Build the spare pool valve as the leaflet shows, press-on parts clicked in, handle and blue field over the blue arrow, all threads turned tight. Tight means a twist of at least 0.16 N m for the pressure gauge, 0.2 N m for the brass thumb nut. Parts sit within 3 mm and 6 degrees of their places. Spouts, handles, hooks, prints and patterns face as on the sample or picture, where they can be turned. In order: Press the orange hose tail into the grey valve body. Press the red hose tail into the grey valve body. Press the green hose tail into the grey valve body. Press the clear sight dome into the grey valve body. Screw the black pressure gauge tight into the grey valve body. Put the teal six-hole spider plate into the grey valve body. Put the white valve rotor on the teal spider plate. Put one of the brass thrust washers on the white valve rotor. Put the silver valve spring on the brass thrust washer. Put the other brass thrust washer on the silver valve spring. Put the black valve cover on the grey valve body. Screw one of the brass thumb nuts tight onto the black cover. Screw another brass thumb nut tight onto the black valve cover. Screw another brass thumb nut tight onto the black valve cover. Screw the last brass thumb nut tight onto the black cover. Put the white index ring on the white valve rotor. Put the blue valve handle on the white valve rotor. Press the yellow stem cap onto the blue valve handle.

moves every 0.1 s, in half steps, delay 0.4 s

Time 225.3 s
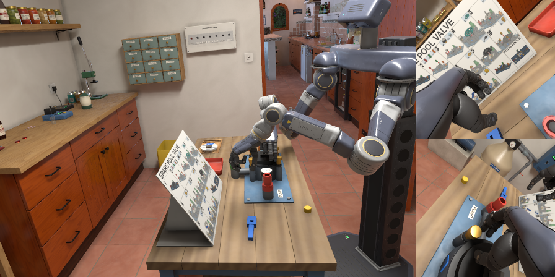C520 R557638549501600500481500402032t516523624i523571625m506569625r490540566l479539559e592633624 L522624502501600500596499472035t515478625i524428625m506429625r490459566l479461560e610601458

R552498523t513509500e535518512
R537500549t510512499e547520523
R497500546t502503500
R458500526t498499500
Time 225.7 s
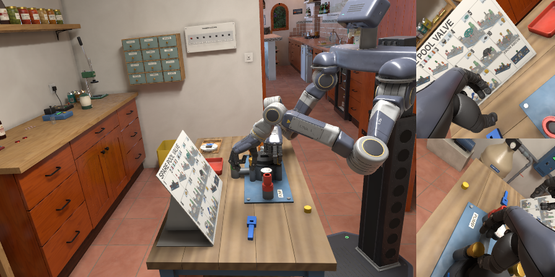C520 R563638544500600500480500402041t506514624i524570625m506571625r490540566l479539559e595635622 L522624502501600500596499472035t515478625i524428625m506429625r490459566l479461560e610601458

R436502518
R434502514m499491498
R458500481i499494499m500492498
R491498447i499492499m500498500
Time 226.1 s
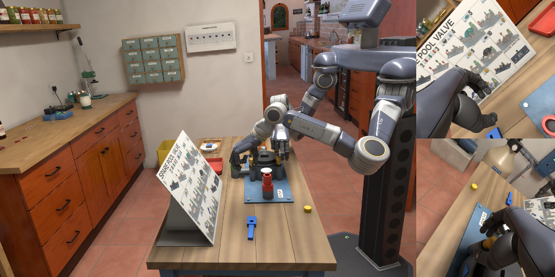C520 R568637551500600499482499402033t518525624i523570625m507575626r490540566l479539559e599636626 L523623501500600500596500473035t515478625i524428625m506429625r490459566l479461560e610601457

R521498452i500498500
R538498475m500502501
R546498487i500501500
R552500496t508504501i500501500
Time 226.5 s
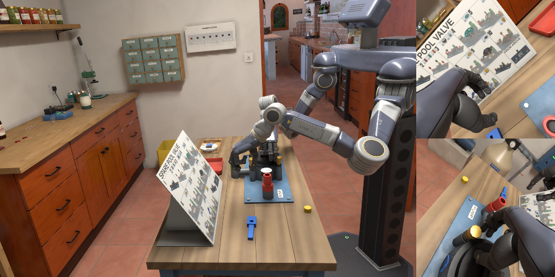C520 R557638549501600500481500402032t515523624i524571625m506569624r490540566l479539559e592632624 L522624502501600500596499472035t515478625i524428625m506429625r490459566l479461560e610601458

R552500523t513509501
R537500549t510512500
R497500546t502503500
R458500526t498500500e484488518
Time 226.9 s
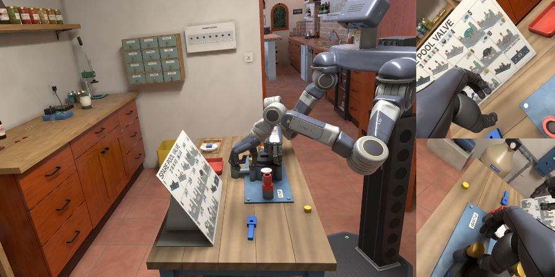C520 R563638544500600500480500402041t506514624i524570625m506570625r490540566l479539559e594634623 L522624502501600500596499472035t515478625i524428625m506429625r490459566l479461560e610601457

R435500519e464478516
R434502514m498492498
R458502481t499499500m499492498
R491500447i498492499m500498499
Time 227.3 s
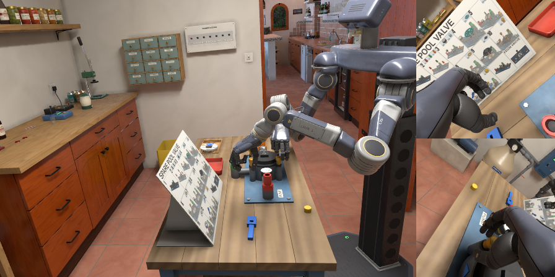C520 R568637551500600499482499402033t518525625i524570625m508575626r490540566l479539559e600636626 L523623501500600500596500473035t515478625i524428625m506429625r490459566l479461560e610601457

R520498451i500498500
R538498475m500501500
R548498489
R549498493t509504500i500501500
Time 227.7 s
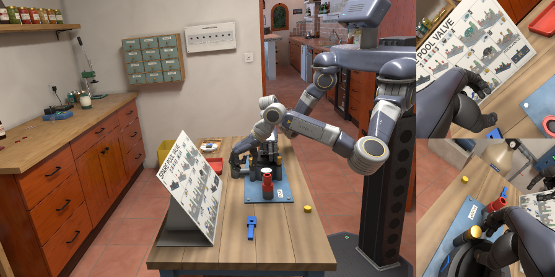C520 R557638549501600500481500402031t515524625i524571625m506569625r490540566l479539559e592633624 L522624502501600500596499472035t515478625i524428625m506429625r490459566l479461560e610601458

R536498508t513509500
R515500522t511513499
R503500521t502505499
Rt498500500
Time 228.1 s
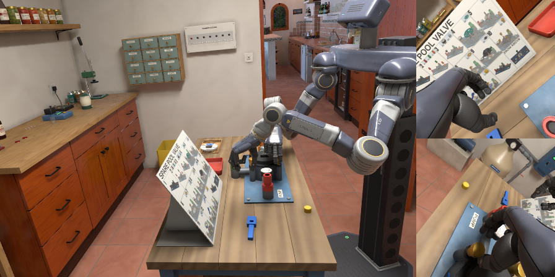C520 R563638544500600500480500402041t505514624i524570625m506570625r490540566l479539559e594634623 L522624502501600500596499472035t515478625i524428625m506429625r490459566l479461560e610601458

hold
hold
Rt499499500
hold
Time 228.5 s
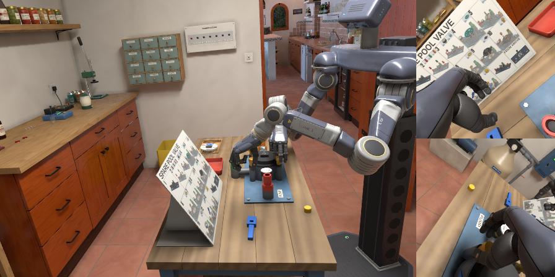C520 R566638547500600500481500402030t518526624i524571625m506570625r490540566l479539559e598636624 L523624501501600500596499473035t515478625i524428625m506429625r490459566l479461560e610601457

R510500509
R523500523
R510498528
R477498523
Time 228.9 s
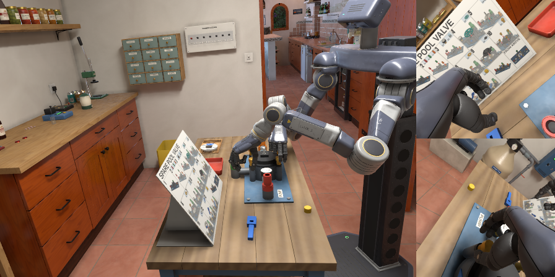C520 R566638547500600500481500402032t515524624i524571625m506570625r490540566l479539559e597636624 L523624502501600500596499472035t515478625i524428625m506429625r490459566l479461560e610601457

R447500517m500498500
R430502518m499493499e465478515
R445502499m499490498e462478506
R474500463i498491499
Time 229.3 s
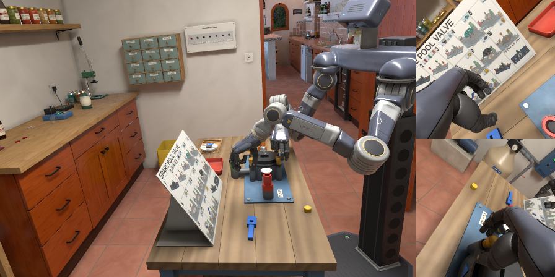C520 R567638551500600499482500402035t515524624i524571625m508576626r490540566l479539559e600637625 L523623502501600500596499472035t515478625i524428625m506429625r490459566l479461560e610601457

R508498446i499496500m499500500
R530498463i500499500m500501500
R543498482
R550500489m500501500
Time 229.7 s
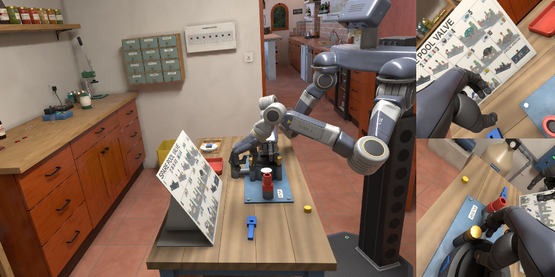C520 R557638549501600500481500402031t515524624i524571625m506569625r490540566l479539559e593633626 L522624502501600500596499472035t515478625i524428625m506429625r490459566l479461560e610601458

R551500508t511506500
R549498538t514512500
R517498550
R475500537t500501500
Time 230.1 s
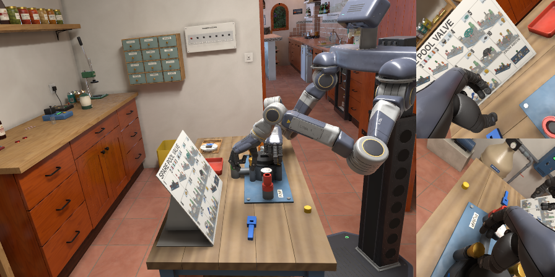C520 R563638544500600500480500402041t504514624i524570625m506570625r490540566l479539559e594634623 L522624502501600500596499472035t515478625i524428625m506429625r490459566l479461560e610601457

R446502521t498499500
R432502519
R446502500m499490499
R474500460t499499500i498492499m500496500
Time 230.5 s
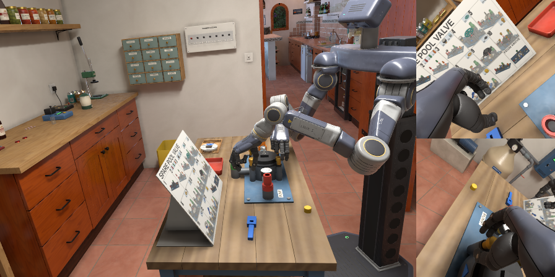C520 R567638551500600499482499402033t518525624i524570625m507575626r490540566l479539559e600637626 L523623501500600500596500473035t515478625i524428625m506429625r490459566l479461560e610601457

R507498444i499496499m500499500e468484482
R532498464i500499500m500501500
R543498485
R549498490t505503500i500501500
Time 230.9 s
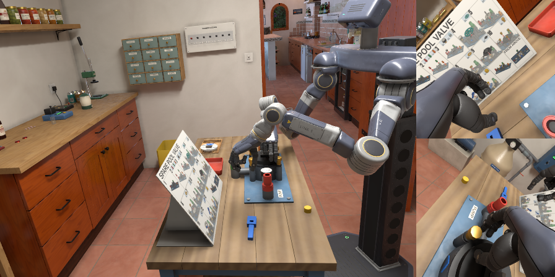C520 R557638547501600500481500402031t515524624i524570625m506569625r490540566l479539559e593633625 L522624502501600500596499472035t515478625i524428625m506429625r490459566l479461560e610601457

R544498499t511507501
R526498516t513512500
R499500526t507510499
R479500521t500502500
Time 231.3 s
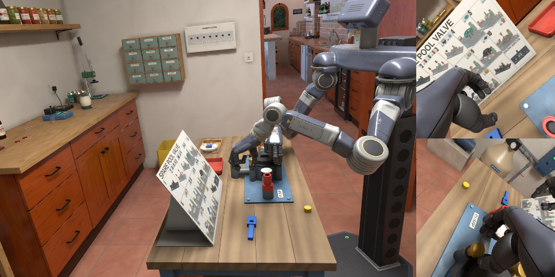C520 R563638544500600500480500402041t506514624i524570625m506570625r490540566l479539559e593634623 L522624502501600500596499472035t515478625i524428625m506429625r490459566l479461560e610601458

R477500511t497499500
R488500505t497497500
hold
hold
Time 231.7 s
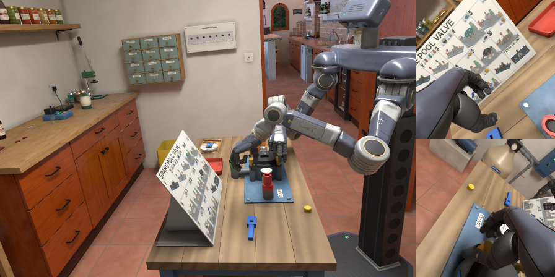C520 R564638547500600500481500402029t518526624i524570625m506570625r490540566l479539559e596635625 L523624501501600500596499473035t515478625i524428625m506429625r490459566l479461560e610601457

hold
R501500501500504500500t499504500i500496500m500495500
R501500501500506500500
R501498501500506500500t500504500m500495500
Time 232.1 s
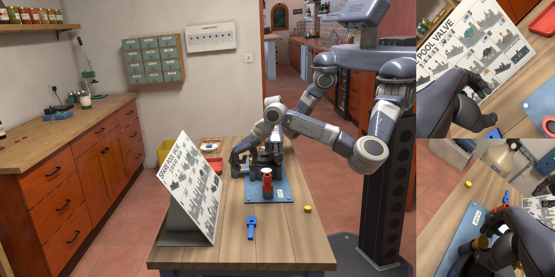C520 R562638548500600500481500402032t516523624i524570625m506570625r490540566l479539559e596635625 L523624502501600500596499472035t515478625i524428625m506429625r490459566l479461560e610601457

R503498500500508500500t500504500i500496500m500495500
R503498500500508500500t500499500m500495500
R503500500499510501500i500496500m500495500
R503500500500522500500i500496500m500500499
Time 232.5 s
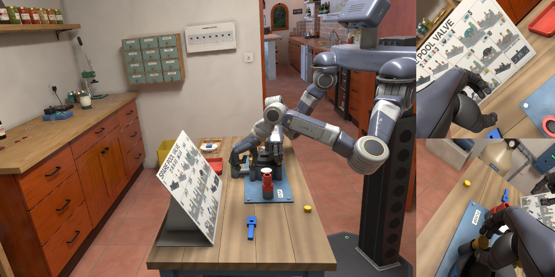C520 R562638548500600500477500403025t515526624i524567625m506565625r490540566l479539559e596635625 L523624502501600500596499472035t515478625i524428625m506429625r490459566l479461560e610601457

R501500501500536500500i500496500
R503500503500554500500t501506499i500499499m500496498
R503498503500572500500t502517496i499494498m500491497r500500497l500500498
R501498501501578501500t502522494i498492497m500488496
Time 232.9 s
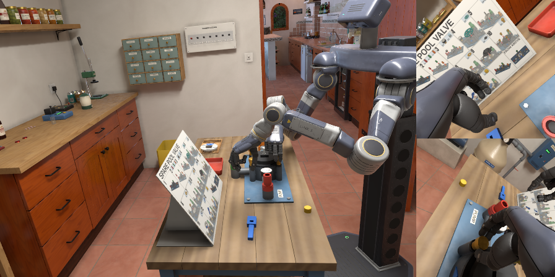C520 R562638548500600500467500406022t515525624i524563625m506562626r490540566l479539559e598636624 L523624502501600500596499472035t515478625i524428625m506429625r490459566l479461560e610601457

R501498501501578501500t502522493i498489497m499486495r500500497l501500497e490500472
R501498501500580500500t503523492i498489496m499485494r500500497
R501498501500578500500t504526490i498488495m499483492r500500497l501500498
R501498501500562500500t503521493i498490497m500486494r500500497l500500498
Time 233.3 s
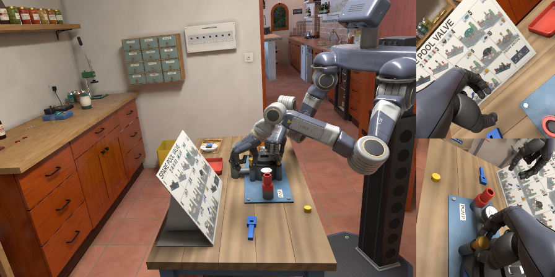C520 R563638548500600500426500433019t515528624i524562625m507562625r490540564l479539558e602639619 L523624502501600500596499472035t515478625i524428625m506429625r490459566l479461560e610601457

R501498501500544500500t504524491i498489496m499484493r500500497l500500498
R501498501500524500500t505528490i498488496m499483492l500500498
Rt506531488i497487495m498481491r500501497l500501498
R503498503500502500500l500501498
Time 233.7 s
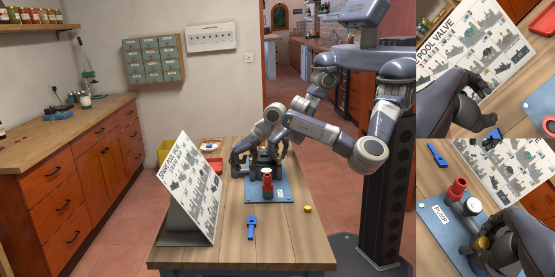C520 R562638548500600500402500481018t513529624i524561625m507562626r491540561l479540555e598637612 L523624502501600500596499472035t515478625i524428625m506429625r490459566l479461560e610601457

Rt507531488
Rt506523492i499490496m501486494
R502498504500498500500t502508498i500496499m502495498
R500498503500492500500t500499500i500501500m501501500r500500501l500500501
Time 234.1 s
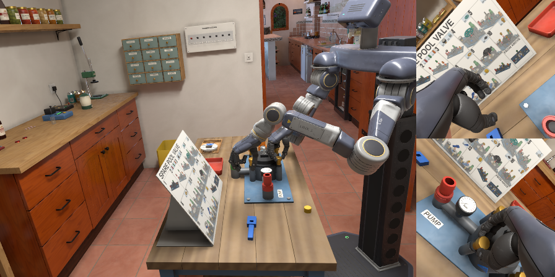C520 R562638548500600500400500492017t512529624i523561625m504561625r491540558l479540553e597637609 L523624502501600500596499472035t515478625i524428625m506429625r490459566l479461560e610601457

R501498501500476500500t499498500i499502500m500503500
R501500501500456500500t499497500i499503500m500504500e512506532
R501500501500430500500t499496500i500504500m500504500
R503500503500414500500t501495500i500506500m501507500r500500502l500499502
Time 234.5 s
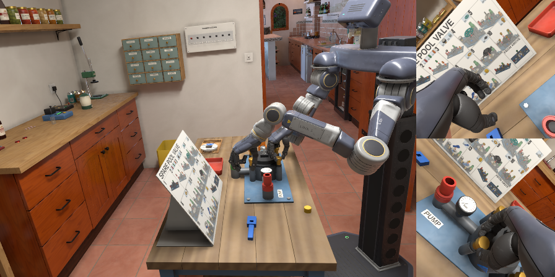C520 R562638548500600500401500489019t513528624i524561625m504562626r491540557l479541552e597637610 L523624502501600500596499472035t515478625i524428625m506429625r490459566l479461560e610601457

R503498503499422501500t502498500m501505500l501498503
R501498501499444501500i500504500r499501504l501498503
R500498500500470500500m501501499r499500504l501499503
Rt501501500l500500502
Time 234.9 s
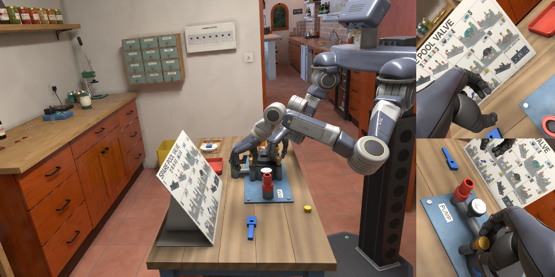C520 R563638548500600500417500444029t512523624i523566625m504567626r491540559l478540553e601639618 L523624502501600500596499472035t515478625i524428625m506429625r490459566l479461560e610601457

Rm501500500r500500502l500500502
Rr500500502
Rr500500502l500500501
Rl500501501
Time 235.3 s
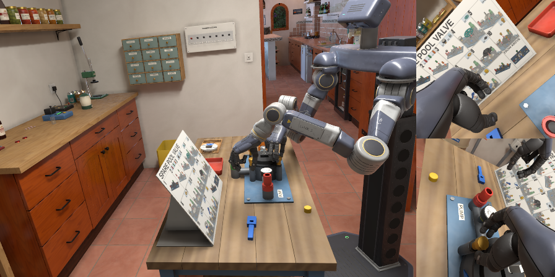C520 R562638548500600500435500424033t514523624i523570625m506571625r490540563l479538557e601638621 L523624502501600500596499472035t515478625i524428625m506429625r490459566l479461560e610601457

R503500503r500500501
R503502503
hold
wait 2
R501498501500502500500t500504500i500496500m500495500
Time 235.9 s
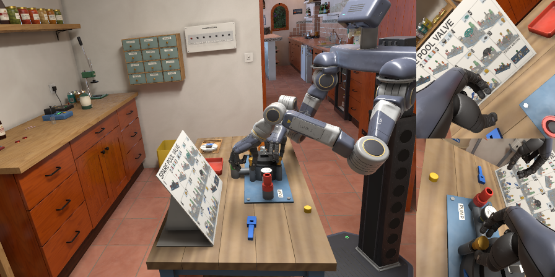C520 R562638548500600500435500424032t515523624i523570625m506571625r490540566l478539559e602639621 L523624502501600500596499472035t515478625i524428625m506429625r490459566l479461560e610601457

R501498501500506500500
R501498501500506500500t500504500i500496500m500495500
R503500500500506500500t500504500i500496500m500495500
R501500501500508500500t500499500i500496500m500495500
R501500501500512500500i500496500m500494500
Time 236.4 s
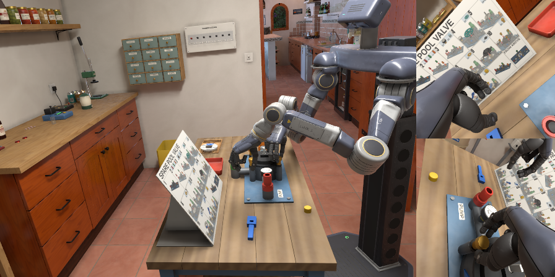C520 R562638548500600500433500425026t515526624i523567625m506567626r490540566l479539559e602639621 L523624502501600500596499472035t515478625i524428625m506429625r490459566l479461560e610601457

R503500500500522500500t501501500i500501500m500499499
R503500500500534500500t502514497i499495499m500494497r500500499l500500499e494498492
R503500503500552500500t503526492i498489496m499488494r500500497l501500497
R503498503500568500500t503529489i498487495m499485493
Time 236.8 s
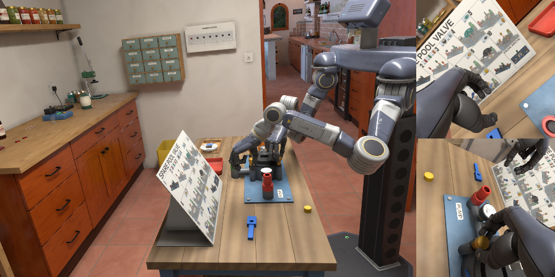C520 R562638548500600500429500430022t514526624i524564625m506563626r490540566l479539559e602639620 L523624502501600500596499472035t515478625i524428625m506429625r490459566l479461560e610601457

R501498501500576500500t503522492i499490496m499487494r500500497
R500498500500574500500t506524491i498489496m500485493r500500497l501500498
R500496500499554501500t509527490i498488496m499484493l500500498e497500449
R501494499499532501500t512531488i497487496m499483492r500500497l500500498e542516441
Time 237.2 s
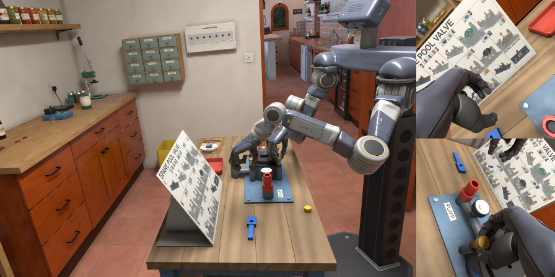C520 R563638548500600500408500461018t512530624i524562625m506563625r490540563l479539557e600638616 L523624502501600500596499472035t515478625i524428625m506429625r490459566l479461560e610601457

R501496501500524500500l500500498e563522438
R503498503500518500500t514531487r500501497l500501498e550514453
Rt515531487i497487495l500501498
hold
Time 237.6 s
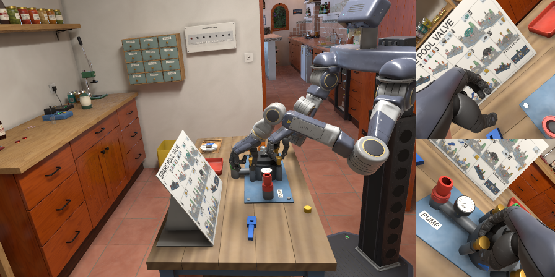C520 R562638548500600499400500501016t508530623i524560624m505562625r490540560l479539555e602639604 L523624502501600500596499472035t515478625i524428625m506429625r490459566l479461560e610601457

Rr500501498l500501499
hold
Rt516531487i497486494l500501499
Rr499501499
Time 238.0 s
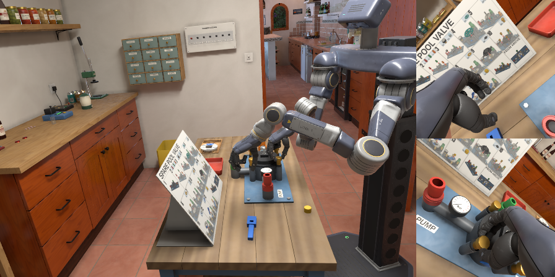C520 R562638548500600499400500509016t508531623i524561625m506562625r490541558l478540552e608641599 L523624502501600500596499472035t515478625i524428625m506429625r490459566l479461560e610601457

hold
R501496501t517531486
hold
hold
L500498482499494501500t500499500i500501500e505492491
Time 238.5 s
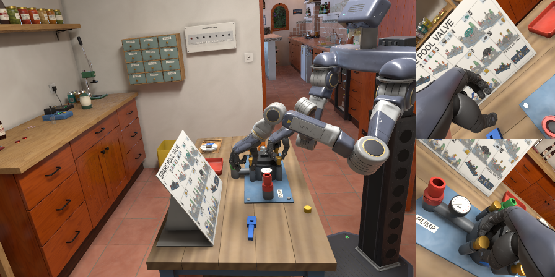C520 R563638548500600499400500508016t509530623i524561625m506562625r490542556l478542551e608641599 L523624502501600500596499472035t515478625i524428625m506429625r490459566l479461560e610601457

L498496460500490503500
Rt517531486i497485494r500501500 L497498455501490501500
L498502460500490500500
L499500477
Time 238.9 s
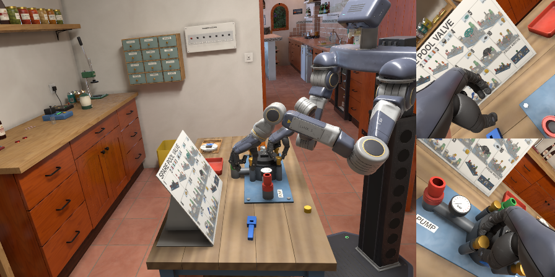C520 R563638548500600499400500508017t510530623i524562625m506562625r490542556l478542551e608641599 L523624501501600500596499473035t515478625i524428625m506429625r490459566l479461560e611600457

hold
Rt518532486i497484494
hold
Rt514525491i497488496m500488495
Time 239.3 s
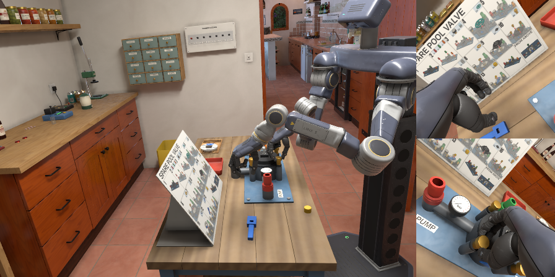C520 R563638548500600499400500508017t511530624i524562625m506562625r490543556l478542551e609641599 L522624492500600500598500480033t515477625i524429625m506429625r490459566l479461560e613601455

Rt505509498i498496499m500496499e502498489
R500492497t499499500i499501500m500501500e508500483
R497476497t499498500i500502500m500502500e520498459
R496460499501500501500t500498500i500503500m500504500e528494439
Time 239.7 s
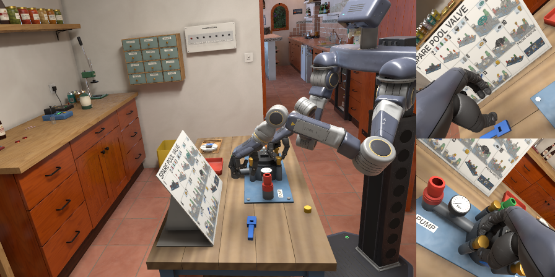C520 R563638548500600499400500508017t512530624i525562625m506561625r490543556l478542551e608641599 L522624492500600500598500480033t515477625i524429625m506429625r490459566l479461560e613601455

R486466504503484500500t501498499i500505500m500505500e522494455
R468482506501460499500t502495500i500506500m500507500r500498503l501498502e502498489
R457492510500444500500t503496500r500499503l501497503
R454494510499438501500r500498507l501498505
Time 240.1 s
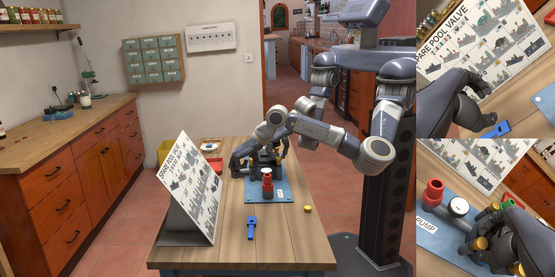C520 R562635548500600499400500509021t511527624i524563625m506563625r490543556l478542551e613640591 L522624492500600500598500480033t515477625i524429625m506429625r490459566l479461560e613600455

R458494508499438501500r500500504
R459494507500438500500t501500500i500501500r500500503
R459496507500436500500r500500502l500500502
R458498508499436501500r500500502
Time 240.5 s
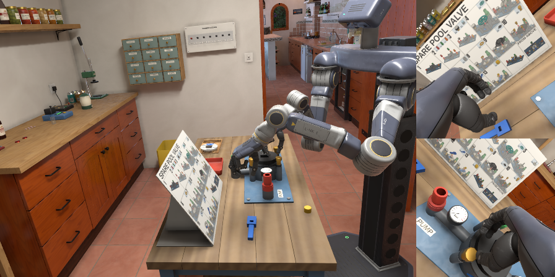C520 R554631549500600500403500477032t513523624i524570625m506570625r490542559l479539553e611640591 L522624492500600500598500480033t515477625i524429625m506429625r490459566l479461560e613601455

R458498508499438501500r500500502l500500502
R459498507499438501500r500500502
R465506506500448500500l501500502 L501498501
R472520504500464500500r500499501
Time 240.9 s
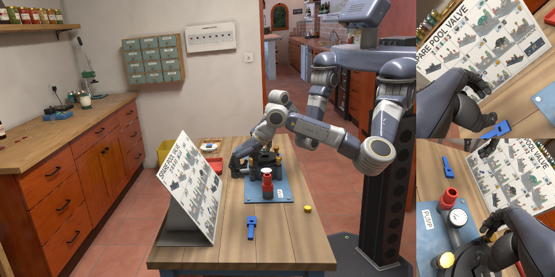C520 R545630550500600500424501435033t514523624i524571625m506571625r490541563l479539557e603638592 L522624492500600500598500480033t515477625i524429625m506429625r490459566l479461560e613601455

R483530504499478501500r500499501
R495534503
R501528501
hold
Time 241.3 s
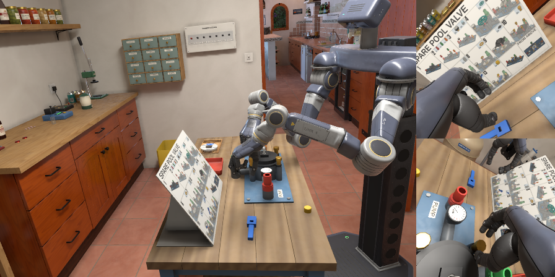C520 R536631551500600500457500410033t514523624i524571625m506571625r490541565l479539559e595633593 L522624492500600500598500480033t515477625i524429625m506429625r490459566l479461560e613601455

hold
Rm500499500
R501498501500504500500t501504500i500496500m500495500
R501498501500506500500
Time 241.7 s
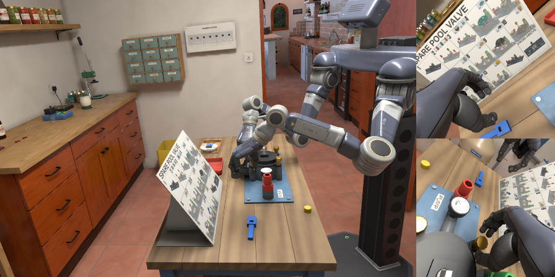C520 R534638551500600500463500407033t514523624i524571625m506571625r490540566l479539560e597635594 L522624492500600500598500480033t515477625i524429625m506429625r490459566l479461560e613600455

R501500501500506500500m500495500
R503500503500506500500t500503501i499496501m500495500
R503500503500508500500m500495500
R501498501500512500500t500504500i500495500m500498500
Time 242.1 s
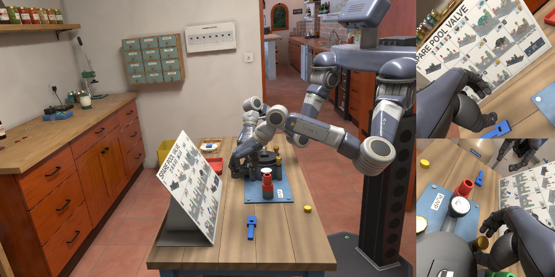C520 R534638551500600500462500408029t515525624i524569625m506568625r490540566l479539560e597635594 L522624492500600500598500480033t515477625i524429625m506429625r490459566l479461560e613600455

R501498501500526500500t500500499i500493500m500500499
R501500501500542500500i500493499
R501500501500564500500t501514497i499494498m500493498r500500499l500500499
R503500503500584500500t503524493i498491496m500488496r500500497l500500497
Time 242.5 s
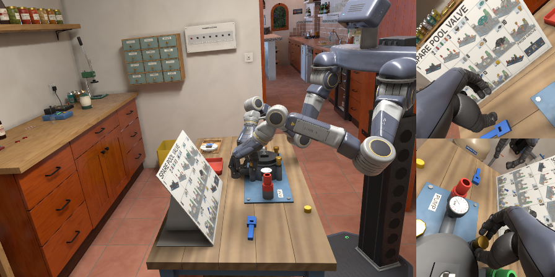C520 R534638551500600500457500410022t515527625i523565626m506564626r490540566l479539560e598636594 L522624492500600500598500480033t515477625i524429625m506429625r490459566l479461560e613600455

R502500504500592500500l501500497
R500500503500592500500t506524492i498490496m499486494r500500497
R500498503500594500500t510527491i497489496m499484493r500500497l501501497
R502498504501592501500t512530489i497487495m498482492
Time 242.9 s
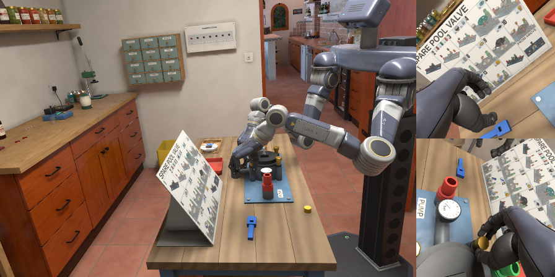C520 R534638551500600500425500433019t514528624i524561626m506563625r490540566l479539559e604638593 L522624492500600500598500480033t515477625i524429625m506429625r490459566l479461560e613600455

R502498504501576501500t514532486i497486494m498480490r500500497
R502498504500554500500t517532486r500500497l500500498
R502498504500530500500t519531487i496485494l500500498
Rt520530487r500501497l500500498
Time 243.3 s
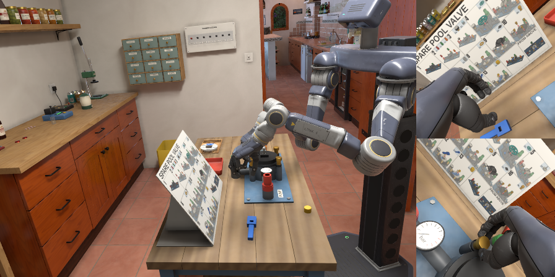C520 R534638551500600499400500497016t507531623i524560625m507564626r490540562l479539556e606637588 L522624492500600500598500480033t515477625i524429625m506429625r490459566l479461560e613600455

Rt521530487i495485494l500501498
hold
Rt518523492i496488496m502486494
Rt506508498i498496498m501495498l500500501
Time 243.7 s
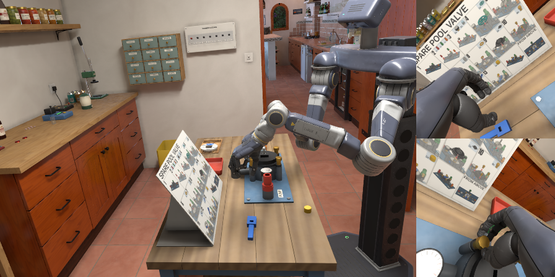C520 R534638551499600500404499529013t505533622i526559625m503562625r490540559l479540553e606636584 L522624492500600500598500480033t515477625i524429625m506429625r490459566l479461560e613600455

R500494503t500499500i500501500m500501500r500500501l500499501
R501482501t499498499i500501499m499503500
R503466500t500498500i500502500m499504500
R503450500t500496500i500503500m499505500
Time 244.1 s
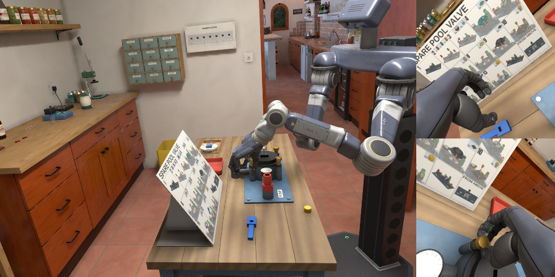C520 R534638551499600500404499529014t506532623i526561625m504562625r490541557l478541552e605636584 L522624492500600500598500480033t515477625i524429625m506429625r490459566l479461560e613600455

R501442501t504491501i499509500m501508500r500500502l501499503
R501448501t507492501i499508500m502506500
R501462501t508495501i498506500m503504500r500499506
R503480503t506498501l500500502
